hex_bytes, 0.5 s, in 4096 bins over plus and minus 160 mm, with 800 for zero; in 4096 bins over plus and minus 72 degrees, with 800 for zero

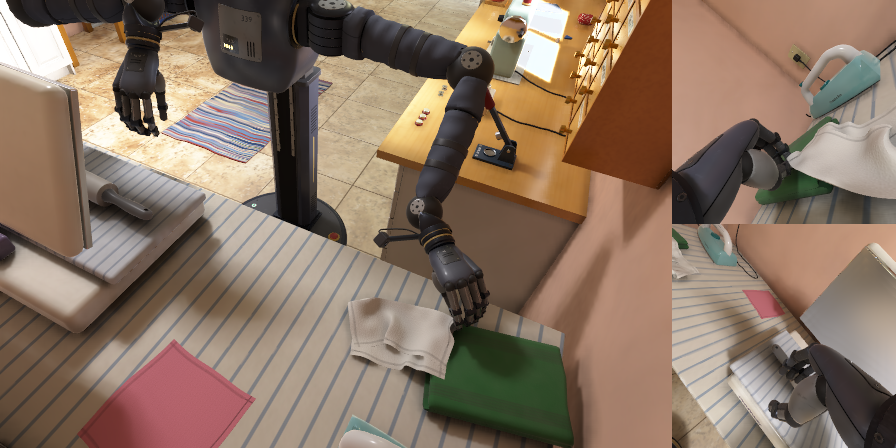R -344 491 733, 0 100 0, -10 0 -99, 40, tips 15 19 124, 21 74 125, 4 75 126, -13 75 122, -28 77 109. L 254 663 390, 30 73 -61, -6 66 75, 0, tips 15 -43 122, 21 -55 124, 4 -51 124, -12 -51 122, -28 -53 110. Camera 723, 3 73 69, 100 -4 0

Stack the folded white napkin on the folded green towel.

80080080080080080095180080080080080080080080080080080080080080080077C7D2838800800800FFF800800800800800800800800800800800800800800800
